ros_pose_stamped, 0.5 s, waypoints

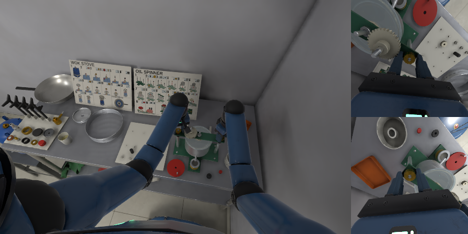R 561 -142 192, 0 0 -100, -74 67 0, 36. L 561 79 192, 0 0 -100, -39 92 0, 36. Base. Camera 102 13 951, 58 10 -81, 17 -98 0
right_pose: {position: {x: 0.5608, y: -0.1419, z: 0.1921}, orientation: {x: -0.405, y: 0.914, z: -0.001, w: 0.000}}
right_gripper: {position: 0.0359}
left_pose: {position: {x: 0.5606, y: 0.0788, z: 0.1921}, orientation: {x: 0.200, y: -0.980, z: -0.001, w: 0.001}}
left_gripper: {position: 0.0359}
base: {forward: 0.0000, left: 0.0000, turn_left: 0.000}

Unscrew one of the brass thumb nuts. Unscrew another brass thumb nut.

right_pose: {position: {x: 0.5606, y: -0.1421, z: 0.1918}, orientation: {x: 0.137, y: 0.991, z: -0.002, w: -0.001}}
left_pose: {position: {x: 0.5601, y: 0.0783, z: 0.1920}, orientation: {x: -0.348, y: -0.938, z: -0.001, w: 0.001}}
base: {forward: 0.0003, left: -0.0001, turn_left: 0.000}
